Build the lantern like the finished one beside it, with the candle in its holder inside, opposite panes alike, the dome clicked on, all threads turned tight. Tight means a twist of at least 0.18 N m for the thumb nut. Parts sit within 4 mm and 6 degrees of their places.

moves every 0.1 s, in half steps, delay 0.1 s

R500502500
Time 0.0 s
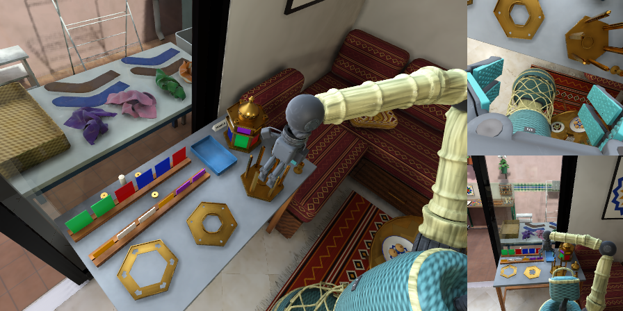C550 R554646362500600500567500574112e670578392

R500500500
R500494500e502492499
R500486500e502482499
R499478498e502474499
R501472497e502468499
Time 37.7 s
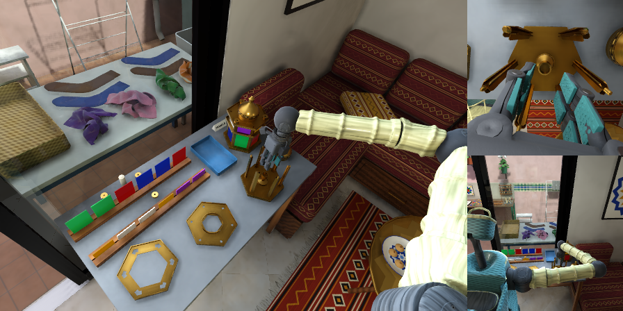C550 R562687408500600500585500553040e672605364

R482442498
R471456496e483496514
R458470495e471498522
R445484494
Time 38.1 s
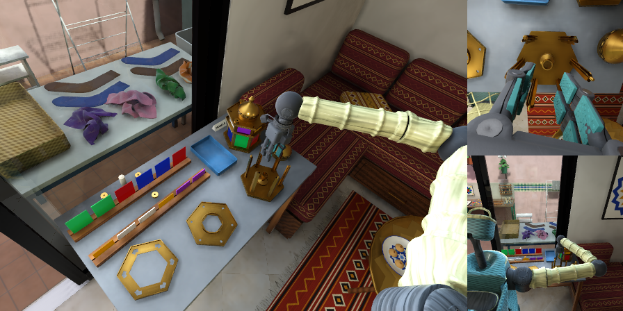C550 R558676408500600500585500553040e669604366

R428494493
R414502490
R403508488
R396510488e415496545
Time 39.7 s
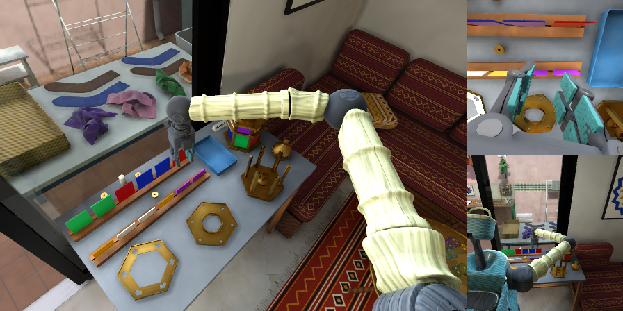C550 R470688398501600499585500553040e584606390

R394522489e396518488
R396522488e400520483
R396524488e401520478
R397522490e397520473
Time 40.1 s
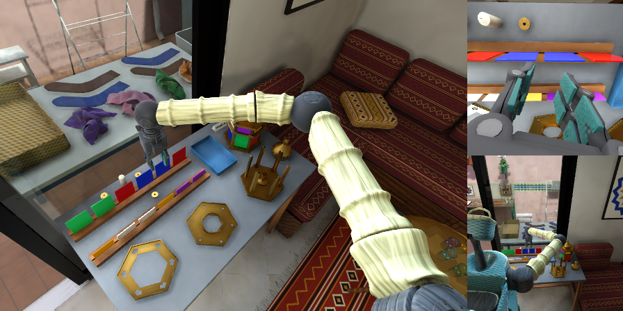C550 R447693395501600499585500553040e561610386

R404522490e405518470
R415520492e419520470
R429514495e428518471
R442512496e446512474
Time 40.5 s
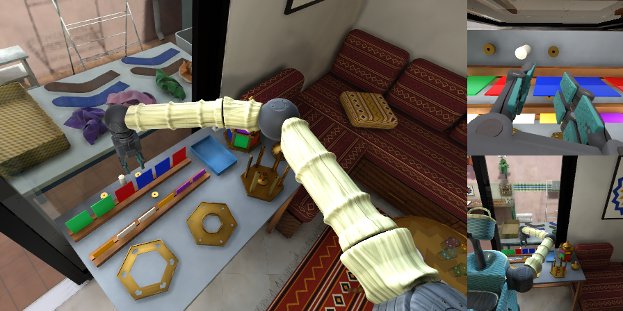C550 R426698393501600499585500553040e541614379

R457512497e462512480
R471516496
R484522498
R493524500
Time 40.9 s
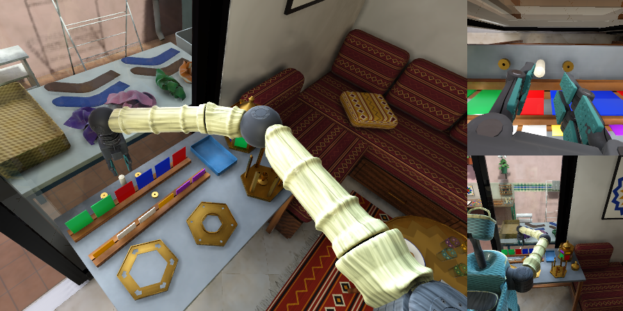C550 R417702392500600499585500553040e533617375

R501516504
hold
hold
hold
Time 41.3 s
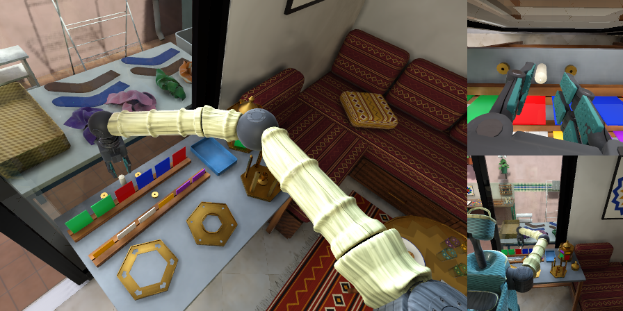C550 R417705392500600500585500553040e533618375

R498512494
R496526491
R496536491e496524493
R497540492e496528493
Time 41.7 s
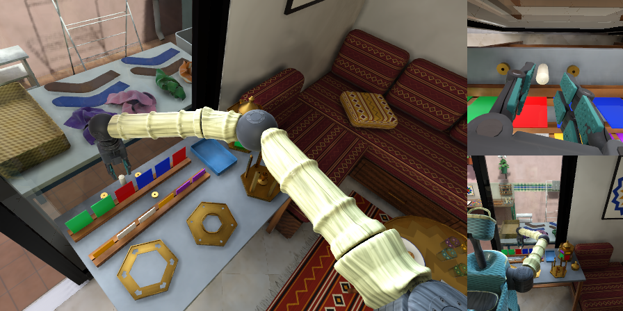C550 R417708391500600500585500553040e532621374

R499540496
R499532498
R501520497
hold
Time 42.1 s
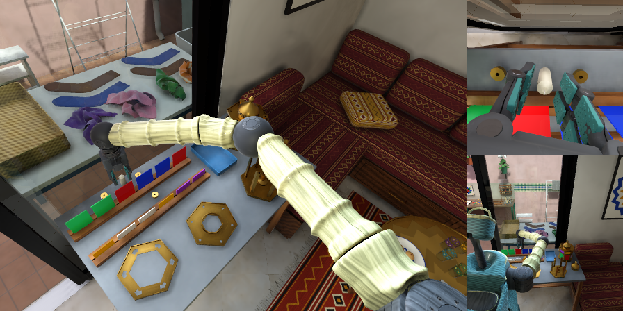C550 R416716390500600500585500553040e530625373

R500498500
hold
R500498500500500500476
hold
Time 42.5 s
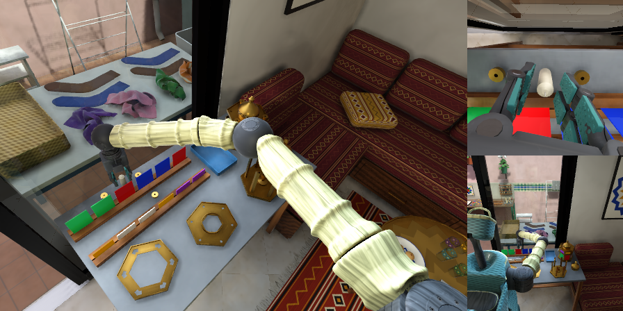C550 R416716390500600500585500553040e530625373

hold
hold
hold
hold
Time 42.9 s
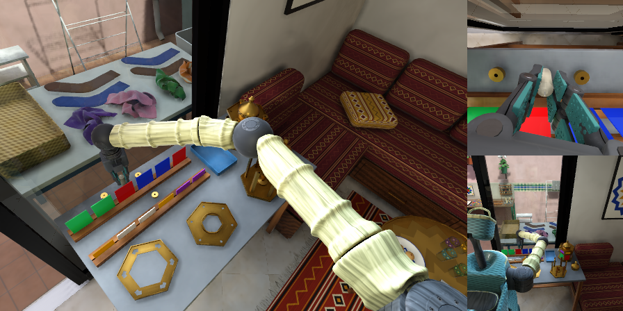C550 R416716390500600500585500553019e531625373

R502478499
R503456501e508480509
R506444501e512474511
R509446499e518472512
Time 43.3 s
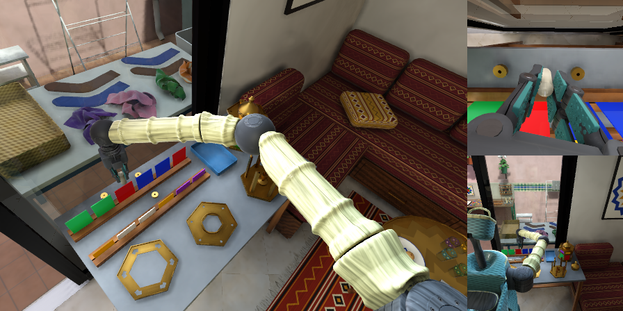C550 R417709391500600500585500553019e533621375

R513446501e519468514
R521446503e526468517
R535434505e542462523
R552428506e562458528
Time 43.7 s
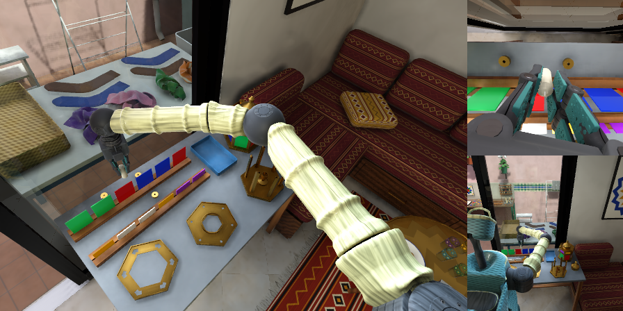C550 R422696391500600500585500553019e540613379

R566438509e573462530
R577460506e582474529
R588474509e589480529
R597480512e597484526
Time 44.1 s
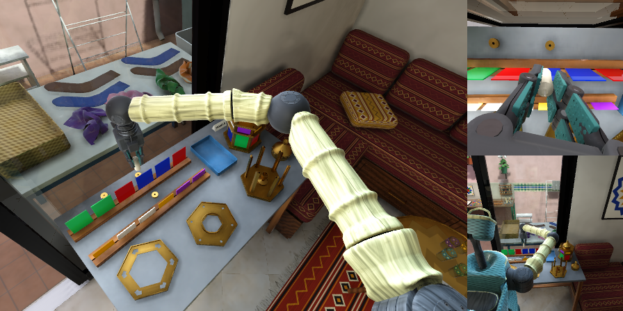C550 R439686393499600500585500553019e557606385

R605484514e602484523
R607484512e602486519
R605484514e605486514
R604486512e605494509
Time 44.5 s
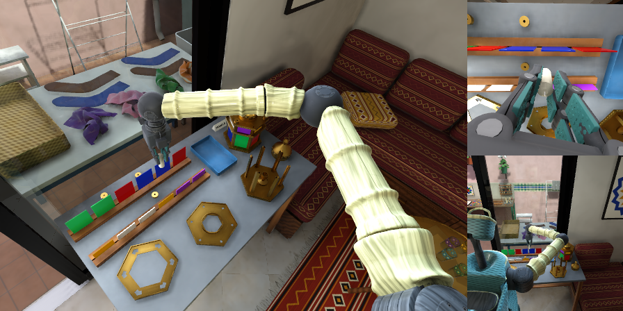C550 R462682396499600500585500553019e581603390

R604482512e602488504
R606486511e601490500
R604484512e600492495
R603484513e600494491
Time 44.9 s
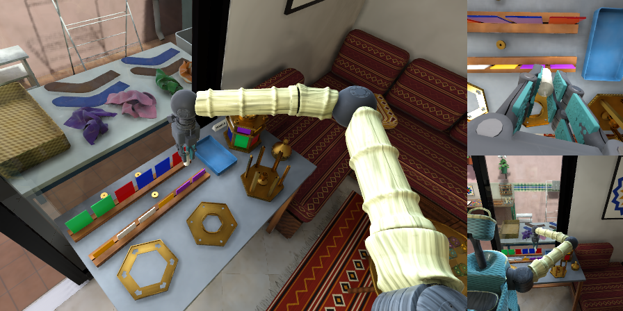C550 R485678399499600500585500553019e604600390

R604486512e599498486
R604482512e599496482
R604484512e598498477
R604484512e598500473
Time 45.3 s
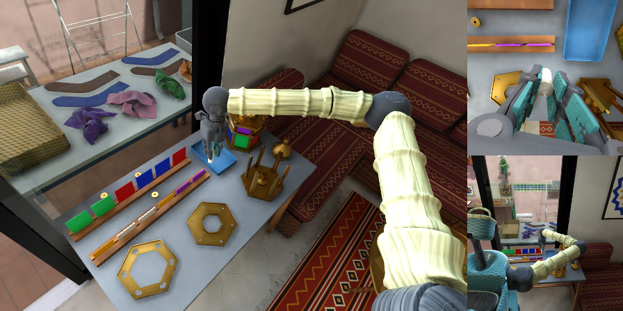C550 R508675402500600500585500553019e627600386

R603484513e597498469
R603484513e595504465
R603486510
R602488511
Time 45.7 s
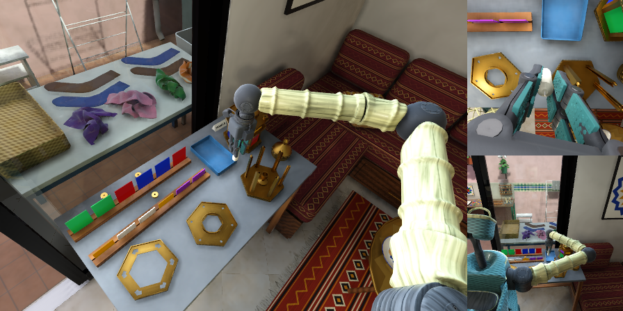C550 R529672404499600500585500553019e643600380

R599490511
R590490509
R578492508
R567496506
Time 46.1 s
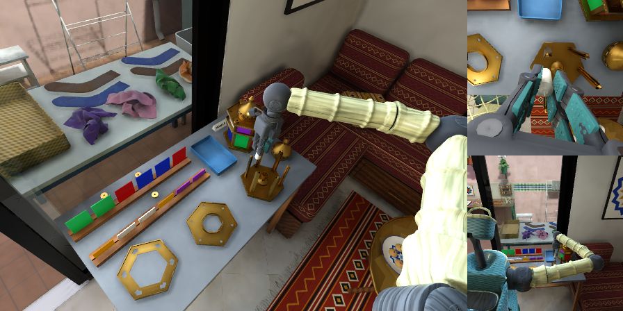C550 R552670407500600500585500553019e666602368

R552496506
R539498505
R526502502
R514508500
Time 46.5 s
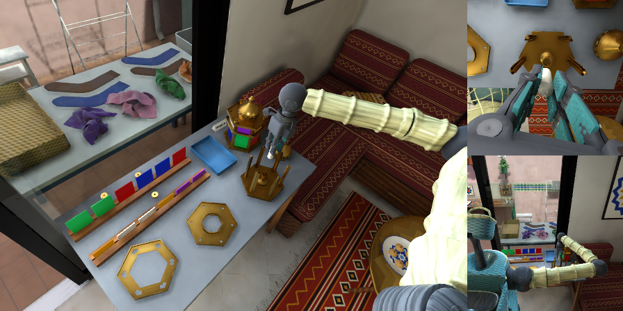C550 R561669408500600500585500553019e672603364

hold
hold
hold
hold
R499520498
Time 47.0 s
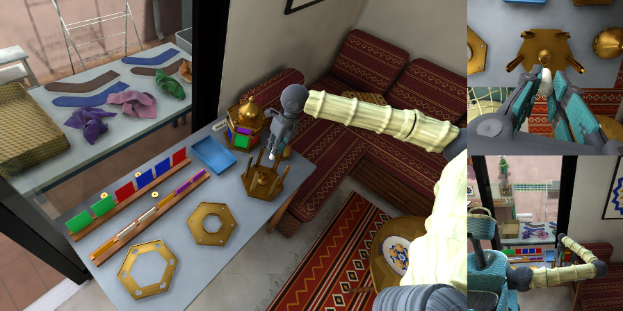C550 R562671408500600500585500553019e673603363

R499544498e498514504
R499560498
R499566498
R499572498
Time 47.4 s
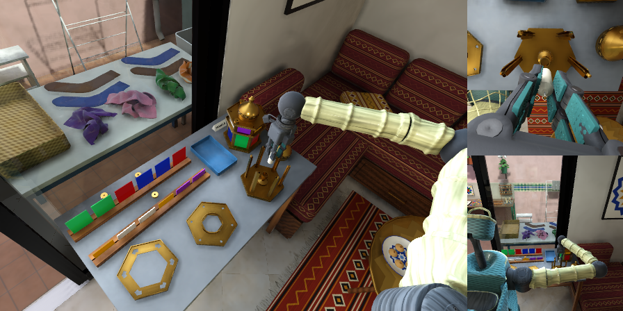C550 R562681408500600500585500553019e672606364

R501576497
R501560497
R501544497
R499530498
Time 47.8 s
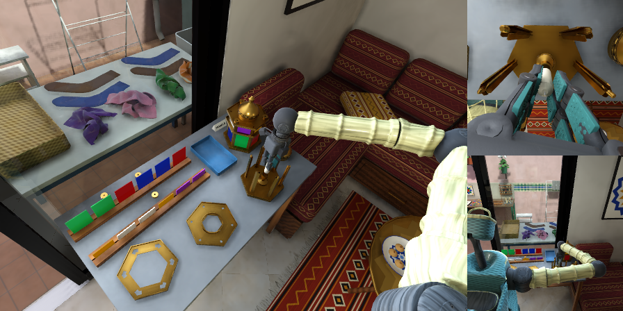C550 R562696408500600500585500553019e670607365

R499522498
R499518498
R499518498
R500510500
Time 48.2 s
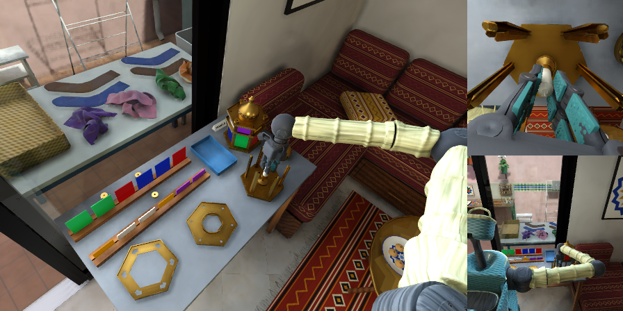C550 R562701408500600500585500553019e669608366

R500502500
hold
hold
R499498498500500500517
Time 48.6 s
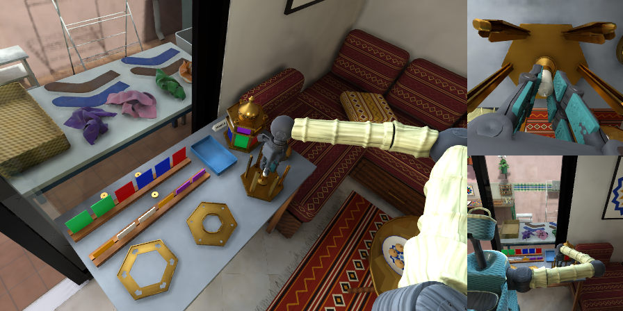C550 R562702408500600500585500553019e669608366

hold
hold
hold
hold
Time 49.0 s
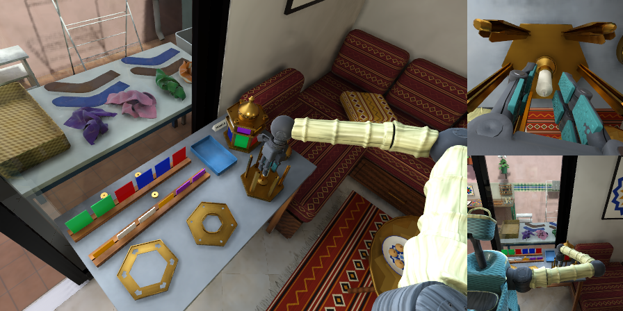C550 R562702408500600500585500553036e669608366

hold
hold
R499478498
R499452498
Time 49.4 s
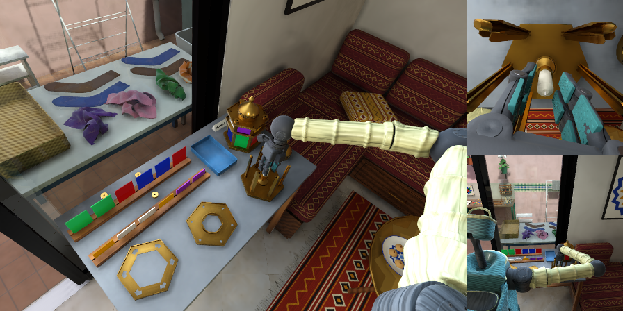C550 R562701408500600500585500553036e669608366

R499430498
R499420498
R496422501
R491432501500502500500
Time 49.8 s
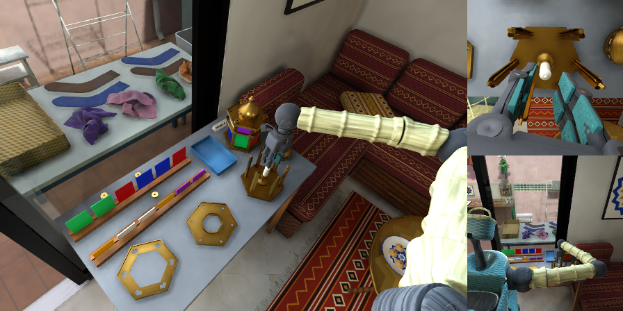C550 R562684408500600500585500553036e672605364

R482448502500508500500e493496507
R471460503499512498500e480498516
R456476506499516498500
R441486509500522500500
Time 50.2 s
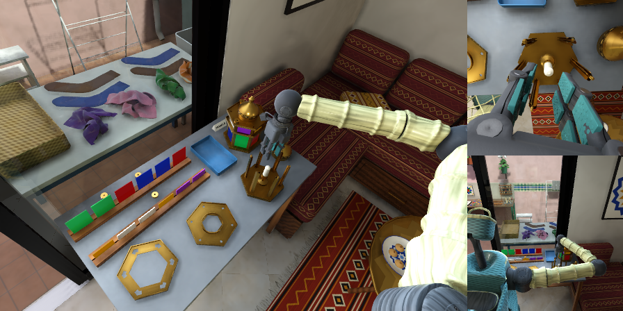C550 R556675409500600500589500545036e668604367

R428498512500528500500
R417506512500532500500
R408512514502534499500
R406512515502536499497e415498542
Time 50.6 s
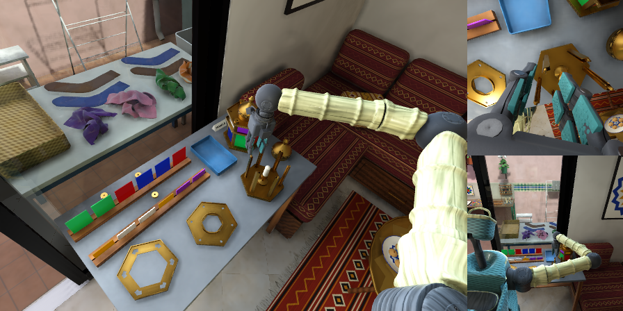C550 R541676412500600499597500526036e656602374

R406514515501536502500e415502538
R408518514501536502500e412502535
R405522513501536502500e409506532
R405524513503536501500e412508527
